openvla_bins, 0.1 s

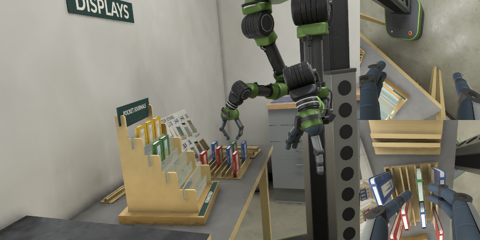R 261 83 1609, 15 98 14, 91 -8 -40, 31, tips 0 -25 146, 12 24 147, -12 24 146. L 368 107 955, 5 91 41, 22 39 -90, 126, tips 0 75 145, 12 -74 147, -12 -74 147. Base. Camera 504, -11 -98 -16

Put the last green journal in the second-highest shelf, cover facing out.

129 135 129 128 128 128 50 128 132 128 128 124 128 128 125 128 128 128 128 128 128 128 255 128 128 128 128 128 128 128 128 128 128 128 128
